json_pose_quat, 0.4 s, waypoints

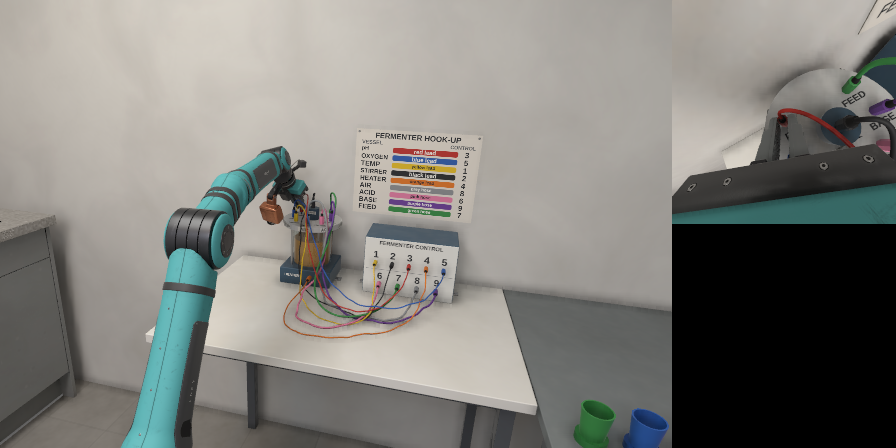R 1033 127 253, 61 -14 -78, -21 -98 1, 12. Camera -336 -468 652, 91 30 -30, 33 -94 4
{"arm": {"position": [1.033, 0.127, 0.253], "rotation": [0.038, 0.938, -0.100, 0.329], "gripper": 0.012}}

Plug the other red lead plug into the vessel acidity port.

{"arm": {"position": [1.036, 0.127, 0.234], "rotation": [0.036, 0.941, -0.100, 0.321], "gripper": 0.000}}
